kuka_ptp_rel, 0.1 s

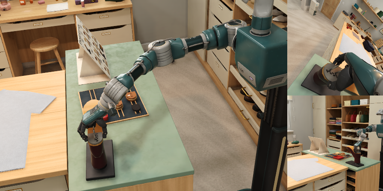R joints 82 10 -84 52 50 -67 60, 761 -15 181, 1 1 -100, 98 -21 1, 58, tips 15 9 125, 24 81 125, 6 82 125, -10 40 66, -21 39 60. Torso joints 828. Base. Camera 879 1144 1129, -23 -80 -56, -95 31 -6

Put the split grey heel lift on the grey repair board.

GRIP(40.0)
SET_thumb({thumb_x 0.1, thumb_y 6.4, thumb_z -1.5})
SET_index({index_x -0.5, index_y -3.4, index_z -0.5})
SET_middle({middle_x 0.2, middle_y -3.3, middle_z -1.0})
SET_ring({ring_x 0.0, ring_y 0.0, ring_z -1.0})
SET_little({little_x 0.5, little_y 0.0, little_z -1.1})
